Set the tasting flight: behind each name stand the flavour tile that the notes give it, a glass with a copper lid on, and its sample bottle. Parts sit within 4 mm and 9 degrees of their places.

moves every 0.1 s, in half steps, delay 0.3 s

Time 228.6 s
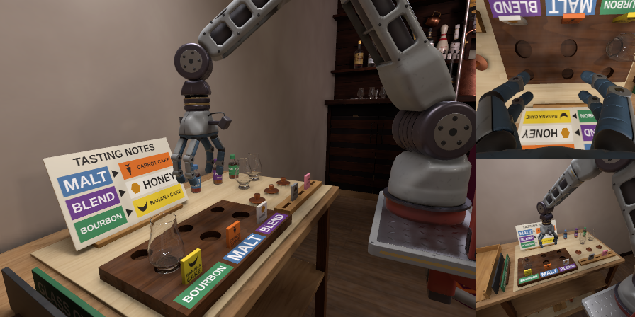C512 R478544410501600499445500416080t519452646i518548646m482548646r482452646e556430405

R537500615
R535500616
R534500615503500500500
R534500615
R535500613
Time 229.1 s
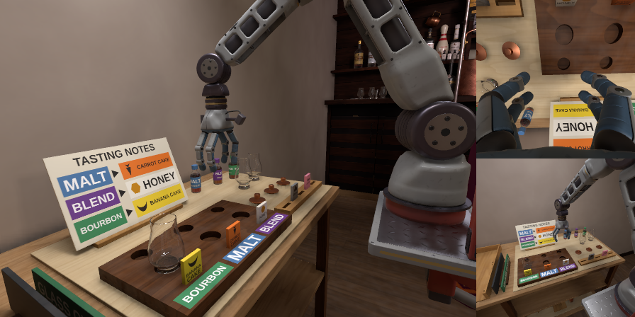C512 R487544439501600499445500416080t519452646i518548646m482548646r482452646e561428417

R537502615
R537502615
R535502616
R533502609
R531502600502500501500
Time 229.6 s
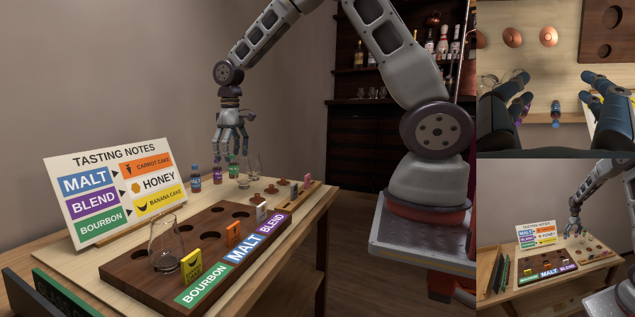C512 R496544467501600500445500416080t519452646i518548646m482548646r482452646e564428428

R525502579
R517500554
R508500528
R504500511
hold
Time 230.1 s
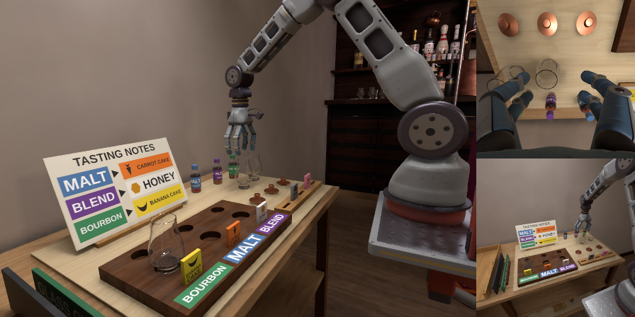C512 R504545491500600499445500416080t519452646i518548646m482548646r482452646e565432440

hold
hold
R502512501t500505500i500496500m500496500r500504500
R503526503t500506500i500495500m500495500r500506500
R502548504i500495500m500495500
R502564504t500504500i500493500m500493500r500507500
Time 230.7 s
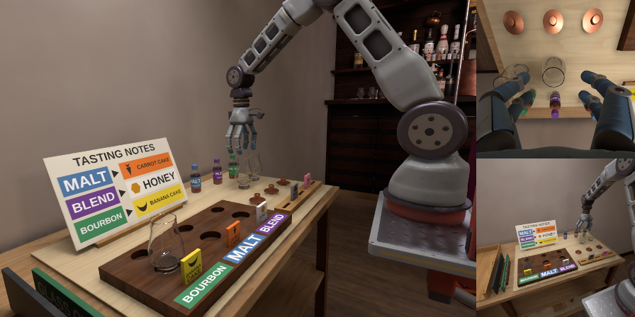C512 R504545494500600500445500416080t519452646i518548646m482548646r482452646e565432442

R500580503t500501500i500499500m500499500r500501500
R502582501i500499500m500499500
R500574500i500501500m500501500
R500560500
R500542500
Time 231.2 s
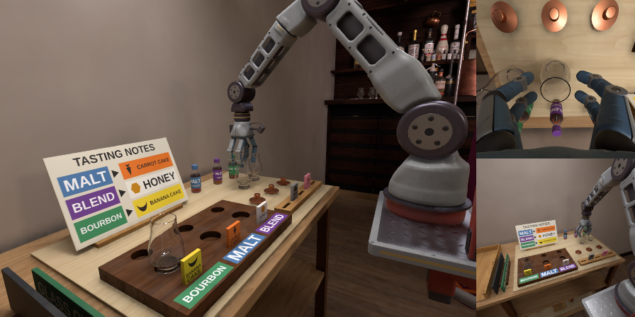C512 R505559495500600500445500416066t519459646i518541646m482541646r482459646e561437446

R500528500
hold
hold
hold
hold
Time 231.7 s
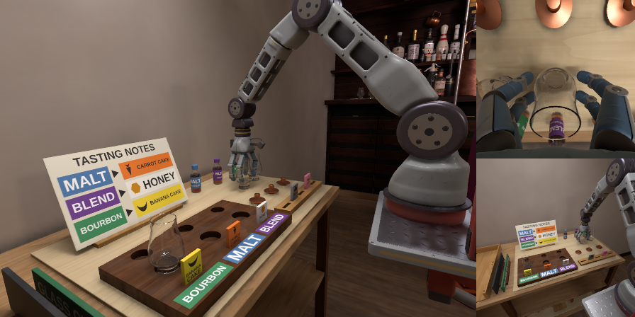C512 R505571495500600500445500416067t519459646i518542646m482542646r482458646e556442450

Rt500502500i500498500m500498500r500502500
Rt500505500i500495500m500495500r500505500
Rt500508500i500491500m500491500r500509500
Rt500510500i500489500m500489500r500511500
Rt500504500i500497500m500497500r500503500
Rt500506499i500491499m500491499r500509499
Rt500513497i500480496m500481496r500518496
Rt500517496i500473493m500474493r500525494
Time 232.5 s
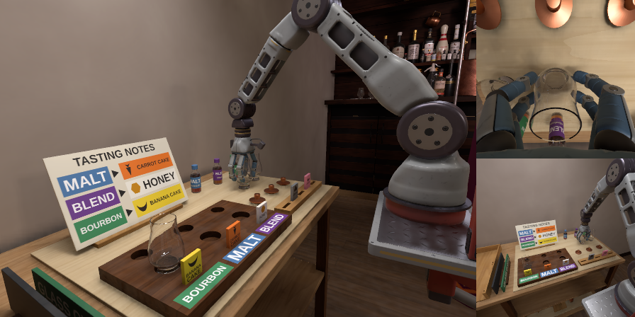C512 R505571495500600500445500416056t519464647i518536647m482536646r482464646e556442450

Ri500475493
R500492500r500524493
R500482497
R496468483t499517496m500477494
R491460464
R486460436
R481470414
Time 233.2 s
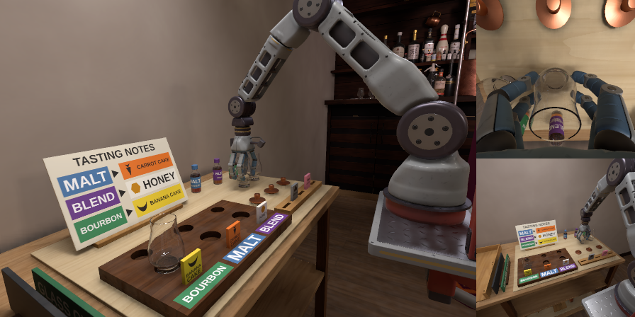C512 R505569494500600500445500416052t519466647i518534647m482533646r482466646e556442450

R476480396
R474486389
R475490384
R476490386
R475492387
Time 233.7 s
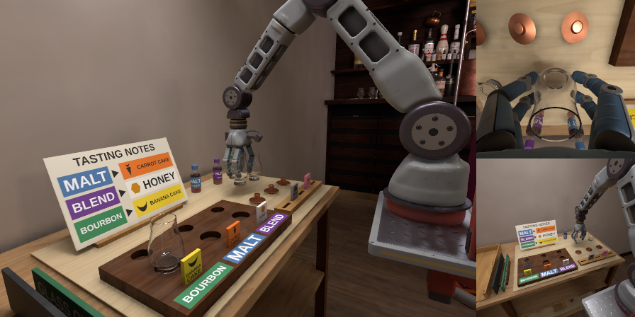C512 R500562475500600500445500416052t519466647i518534647m482533646r482466646e558435439

R475492387
R475494384
R476490386
R476492386
R475492387
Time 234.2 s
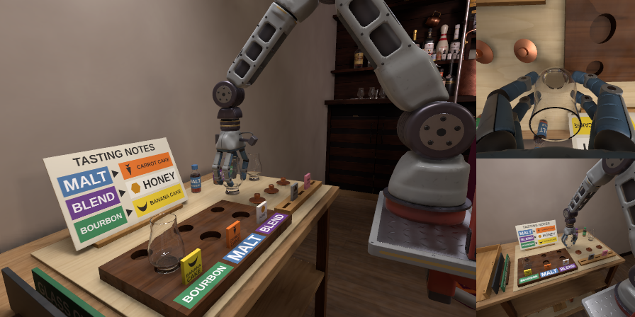C512 R494560447500600501445501416052t519466647i518534647m482533646r482466646e557431424

R473494386
R475494387
R476498386497500500500
R476500388
R477510400
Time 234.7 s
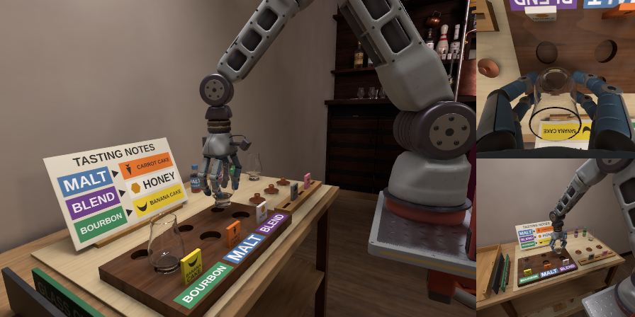C512 R488558421500600501445501416052t519466647i518534647m482533646r482466646e556430411

R483518418
R489524448
R495522475
R498514493
R500506500
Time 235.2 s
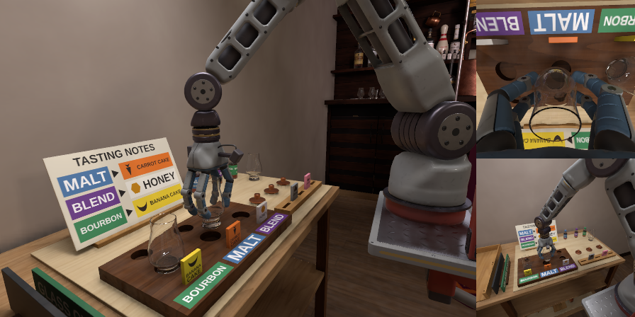C512 R483560394500600500445500416052t519466647i518534647m482533646r482466646e551432400

hold
hold
hold
R501502498
R501504498
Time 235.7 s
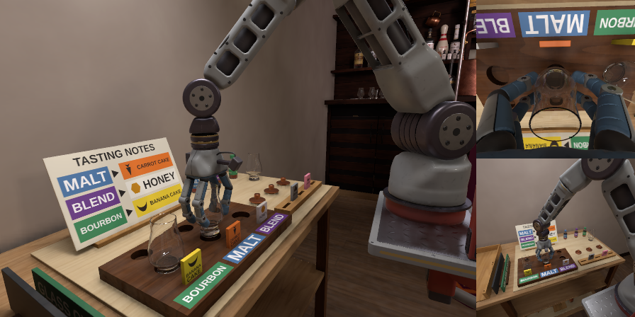C512 R482563392500600500445500416052t519466647i518534647m482533646r482466646e549434398

R503508497
R501510498
R500512500
R499512502
R500512500
R500512500
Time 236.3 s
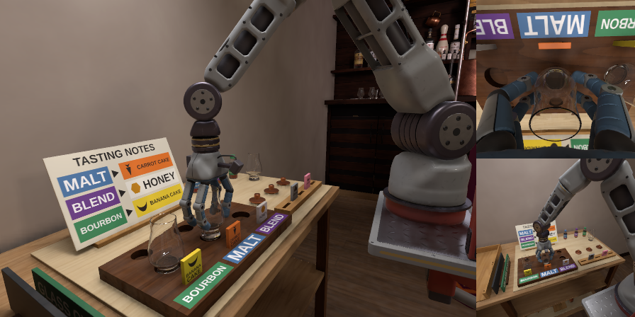C512 R483565392500600500445500416052t519466647i518534647m482533646r482466646e549435398

R500512500
R500512500
R500510500
hold
hold
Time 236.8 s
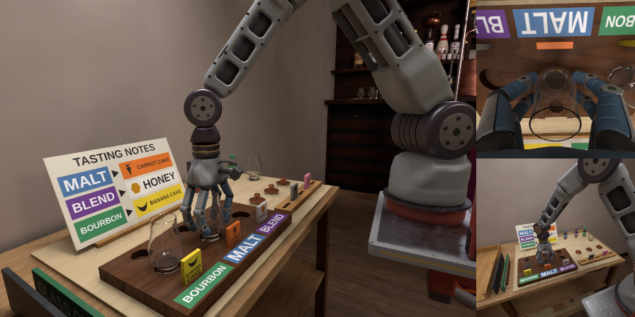C512 R482568392500600500445500416052t519466647i518534647m482533646r482466646e547436398

R500502500t500513497i500482496m500482496r500518496
Rt500504499i500494499m500494499r500506499
Rt500499500i500501500m500501500r500500501
Rr500499500
Rt500499500
Ri500501500m500501500r500499500
Rt500497500i500503500m500503500r500498500
Rt500493500i500507500m500507500r500493500
Rt499490500i500510500m500510500r500490500
Rt499491500i500510500m500510500r500490500
Rr500494500
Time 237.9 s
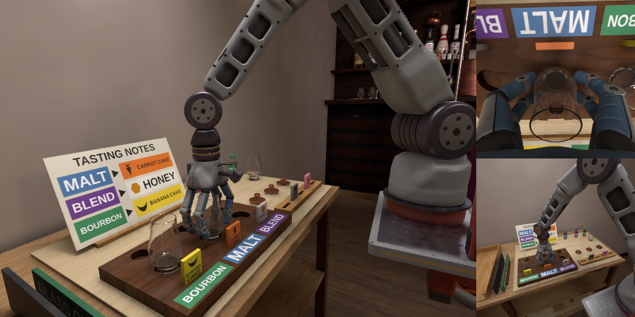C512 R483569392500600500445500416059t519463646i518537647m482537646r482463646e546437398

Ri500503500
R500498500
R500486500
R500470500
R500440500
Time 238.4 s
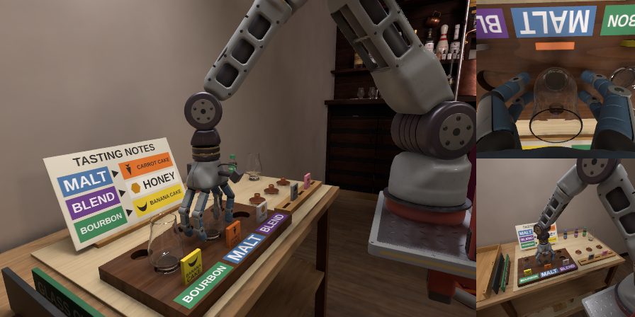C512 R483569392500600500445500416079t518452647i518548647m482548646r482453647e546437398

R502418501
R502408513
R505418528
R512438557
R521458583
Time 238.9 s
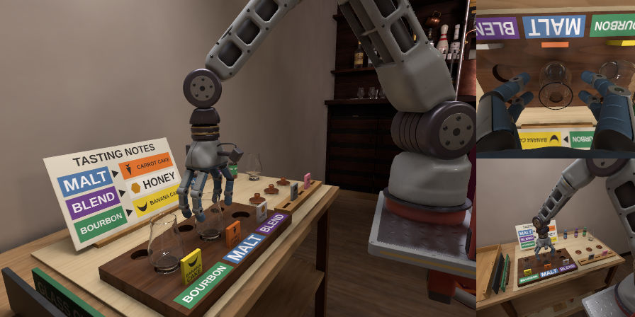C512 R483556392500600500445500416080t518452647i518548647m482548646r482452647e552432398

R527478604501500498500
R529490611
R529498614
R530500617
R528502615
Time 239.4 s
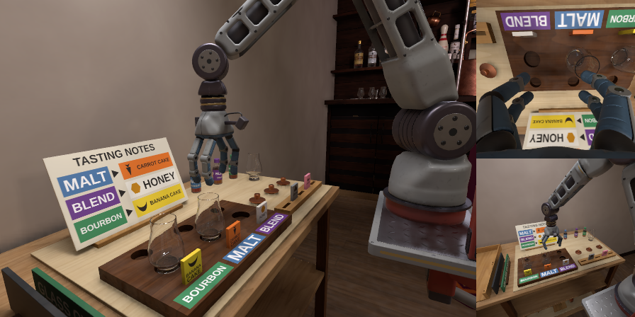C512 R487544410500600500445500416080t518452647i518548647m482548646r482452647e562426405

R530502617
R529500614
R529500614
R529500614
R531502615
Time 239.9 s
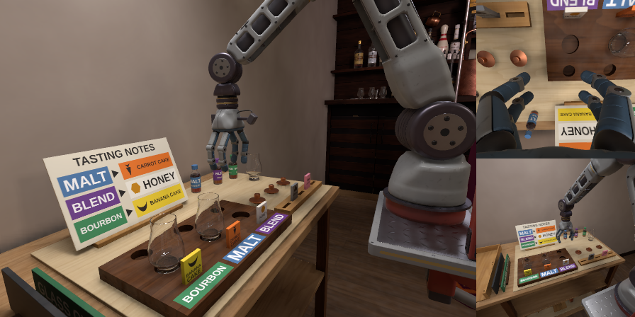C512 R495544439500600499445500416080t518452647i518548647m482548646r482452647e566425416

R531502615
R529502614
R529500614
R529500614
R528500615
